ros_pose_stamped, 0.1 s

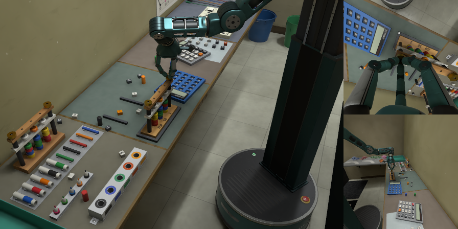R 457 -279 193, 1 0 -100, 91 41 1, 9, tips 0 -13 153, 10 6 153, -11 6 153. Base. Camera 1135 788 1008, -42 -65 -63, -84 54 0
pose: {position: {x: 0.4566, y: -0.2792, z: 0.1930}, orientation: {x: 0.543, y: 0.839, z: 0.004, w: 0.002}}
gripper: {position: 0.0088}
thumb: {thumb_x: 0.0000, thumb_y: -0.0132, thumb_z: 0.1529}
index: {index_x: 0.0104, index_y: 0.0060, index_z: 0.1529}
middle: {middle_x: -0.0112, middle_y: 0.0065, middle_z: 0.1529}
base: {forward: 0.0000, left: 0.0000, turn_left: 0.000}

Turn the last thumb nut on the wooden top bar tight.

pose: {position: {x: 0.4558, y: -0.2788, z: 0.1959}, orientation: {x: 0.437, y: 0.899, z: 0.005, w: 0.002}}
gripper: {position: 0.0098}
thumb: {thumb_x: 0.0000, thumb_y: -0.0145, thumb_z: 0.1534}
index: {index_x: 0.0104, index_y: 0.0066, index_z: 0.1531}
middle: {middle_x: -0.0111, middle_y: 0.0064, middle_z: 0.1525}
